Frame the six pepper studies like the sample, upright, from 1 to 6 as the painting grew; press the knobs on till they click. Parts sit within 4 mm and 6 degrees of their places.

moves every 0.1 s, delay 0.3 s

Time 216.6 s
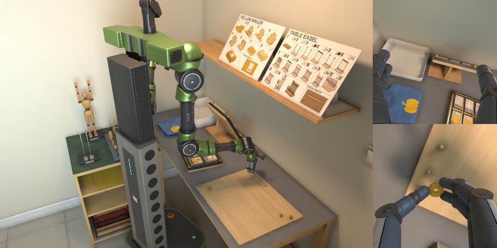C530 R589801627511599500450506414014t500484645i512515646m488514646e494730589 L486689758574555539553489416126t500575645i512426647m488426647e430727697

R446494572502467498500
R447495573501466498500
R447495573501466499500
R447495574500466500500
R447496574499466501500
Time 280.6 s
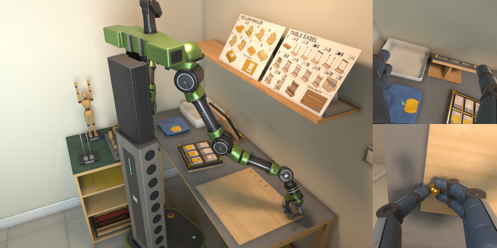C530 R626808540500600500435500576005t500485645i512507646m488508646e537721578 L486689757574555539553489416126t500575645i512426647m488426647e430727697

R457488579500477500500
R455490581501476500500
R455491581501476500500
R455492581501475500500
R456493581501475500500
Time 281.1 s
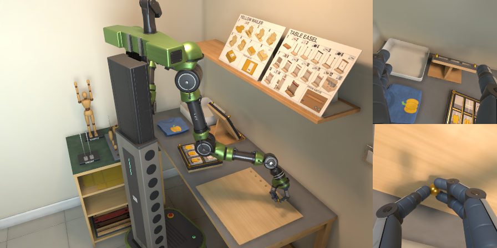C530 R611802567500600499416501554005t500485645i512507646m488508646e510729589 L486689757574555539553489416126t500575645i512426647m488426647e430727697

R456493581501475500500
R456494582501476501500
R456495582501476501500
R455495582501476501500
R456495582501475500500
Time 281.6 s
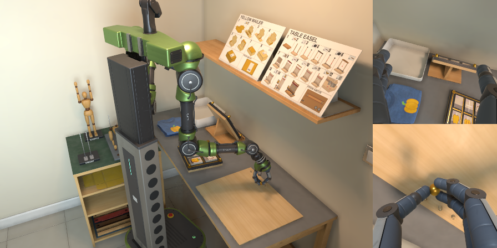C530 R593798599501600499403501524005t500485645i512507646m488508646e490729588 L486689758574555539553489416126t500575645i512426647m488426647e430727697

R455496582501475500500
R456496582501475501500
R456497582501475501500
R456496583502475501500
R455497582501476501500
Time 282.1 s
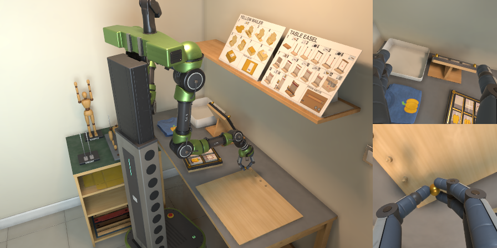C530 R577797627501600499400501495005t500485645i512507646m488508646e486729582 L486689758574555539553489416126t500575645i512426647m488426647e430727697

R455497583501476501500
R455497583501476501500
R455498583501475501500
R456498583501475501500
R456498583501475501500
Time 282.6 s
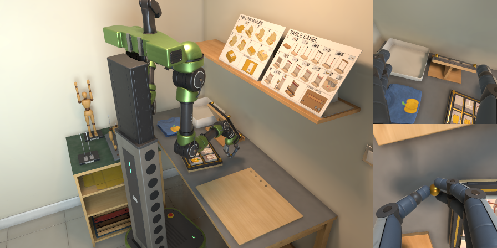C530 R558795661501600499409500460005t500485645i512507646m488508646e495730584 L486689758574555539553489416126t500575645i512426647m488426647e430727697

R456499583501476501500
R457499581501476501500
R461500573501479501500
R466501563501481501500
R473503549501485501500
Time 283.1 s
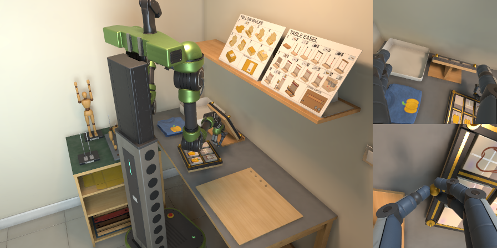C530 R540795693500600499427500432005t500485645i512507646m488508646e502729602 L486689758574555539553489416126t500575645i512426647m488426647e430727697

R480503536501489500500
R488502521
R494501511501497500500
hold
hold
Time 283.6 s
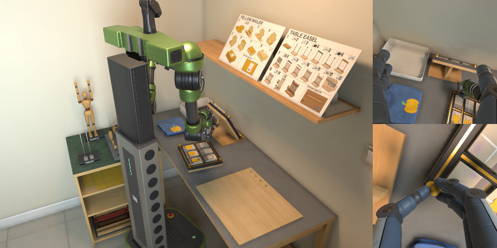C530 R528796714500600499444499417005t500485645i512507646m488508646e503726617 L486689758574555539553489416126t500575645i512426647m488426647e430727697

hold
hold
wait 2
R500499498
hold
hold
